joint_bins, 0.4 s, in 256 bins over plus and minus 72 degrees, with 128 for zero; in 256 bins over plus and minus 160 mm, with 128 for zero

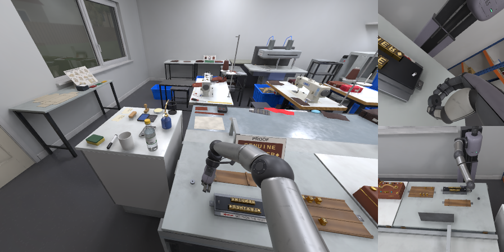R joints 102 13 32 56 -14 -82 -141, 503 -96 63, 1 1 -100, -88 48 -1, 18, tips 13 24 104, 20 54 105, 5 55 105, -8 36 47. Torso joints 810. Base. Camera 140 -2 671, 82 0 -57, 0 -100 0

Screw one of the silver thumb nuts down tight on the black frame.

137 130 121 150 115 133 106 10 128 128 128 128 128 128 128 128 128 128 128 128 128 128 128 128
